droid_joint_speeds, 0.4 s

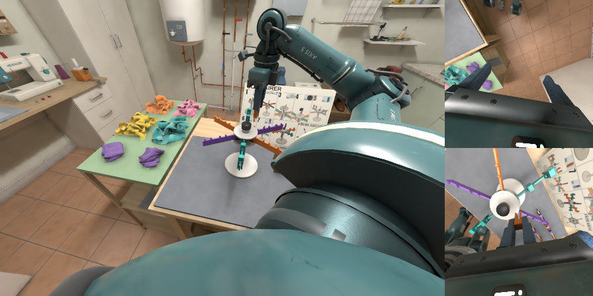R joints 65 85 -41 107 -85 115 9, 353 -452 303, -1 0 -100, 23 -97 0, 15. L joints -25 142 59 88 -43 107 -138, 387 228 506, 0 0 -100, 0 100 0, 110. Torso joints 444. Base. Head -42 44. Camera 90 -55 546, 54 -48 -69, -67 -74 0

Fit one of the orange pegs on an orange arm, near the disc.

[0.67, -0.20, -0.67, -0.15, -0.02, -0.01, 0.16, 1.00, 0.00, 0.00, 0.01, -0.01, 0.00, 0.01, 0.00, 0.00, -0.002, 0.000, 0.000, 0.000, 0.00, 0.00]
